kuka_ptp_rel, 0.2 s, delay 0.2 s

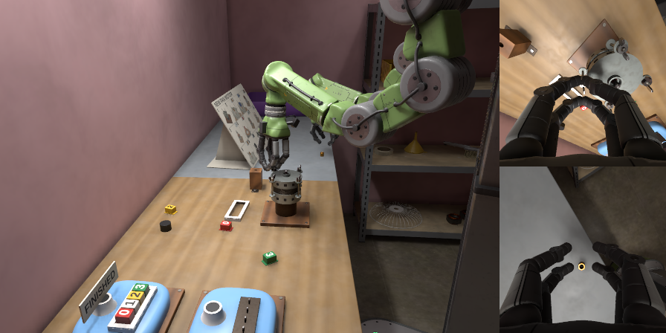R joints 22 18 -2 85 121 117 -57, 477 -452 68, -5 -34 -94, -99 13 0, 30, tips 18 -23 146, 18 23 146, -18 23 146, -18 -23 146. L joints -20 -18 59 69 119 141 118, 454 88 148, 4 9 -100, -90 43 1, 0, tips 19 4 145, 18 -8 147, -18 -5 146, -18 4 146. Torso joints 807. Base. Camera -29 1008 563, 48 -79 -37, -86 -51 -4

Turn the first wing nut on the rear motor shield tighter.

R: PTP_REL {A1 -0.01, A2 0.28, A3 -0.42, A4 0.03, A5 0.06, A6 -0.12, A7 0.11}
R: GRIP(30.3)
L: PTP_REL {A1 0.76, A2 -2.66, A3 3.87, A4 -2.37, A5 4.99, A6 -4.61, A7 -21.38}
L: SET_thumb({thumb_x 0.0, thumb_y -0.5, thumb_z 1.1})
L: SET_ring({ring_x 0.0, ring_y 0.1, ring_z 0.9})
